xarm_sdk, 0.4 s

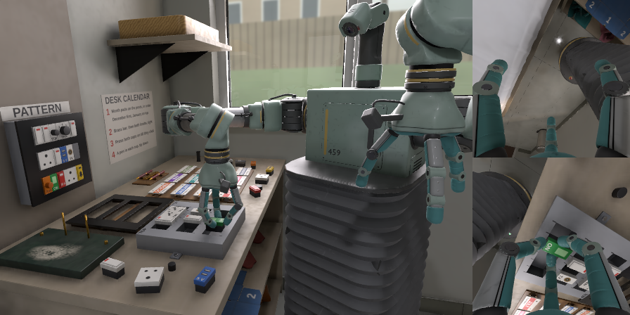R 401 -188 66, 0 0 -100, 47 -88 0, 23, tips 0 -18 146, 18 10 147, -18 10 147. L 360 221 228, 0 0 -100, 0 -100 0, 142, tips 0 82 147, 71 -41 147, -71 -41 147. Base. Camera 860 338 398, -68 -69 -24, -70 71 -3
right.set_servo_cartesian([400.8, -187.7, 66.2, 179.8, -0.1, 28.1])
right.set_gripper_position(137)
right.move_thumb(0.0, -17.7, 145.9)
right.move_index(17.6, 10.3, 147.0)
right.move_middle(-17.5, 10.0, 147.0)
left.set_servo_cartesian([359.6, 221.0, 228.0, -180.0, 0.1, 0.1])
left.set_gripper_position(850)
left.move_thumb(0.0, 82.0, 146.6)
left.move_index(71.1, -41.0, 146.5)
left.move_middle(-71.1, -41.0, 146.5)
base.move(0.0, 0.0, 0.0)

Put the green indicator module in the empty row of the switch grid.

right.set_servo_cartesian([401.0, -187.8, 65.8, 179.8, -0.2, 28.1])
right.set_gripper_position(195)
right.move_thumb(0.0, -23.4, 146.1)
right.move_index(22.3, 13.0, 146.8)
right.move_middle(-21.8, 12.6, 146.7)
left.set_servo_cartesian([359.7, 220.9, 227.9, -179.9, 0.1, 0.1])
base.move(0.1, 0.0, 0.0)
